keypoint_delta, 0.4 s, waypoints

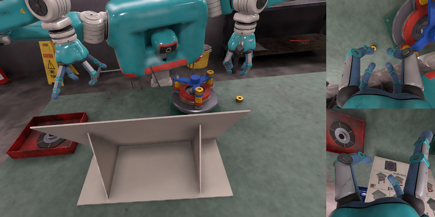R -266 266 465, 0 100 0, 88 0 -48, 53, tips 0 -33 113, 92 0 112, 0 33 114, -96 0 108. L 233 318 567, 0 100 0, -93 0 -37, 40, tips 0 27 123, 28 0 123, 0 -27 123, -27 0 123. Base. Camera 490, -6 64 76, 100 9 0

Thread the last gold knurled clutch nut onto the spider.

R500500500t500500500i503500497m500501500r501500500 L542574519532501463466500539t500500500i500500500m500500500r500500500 B500500500
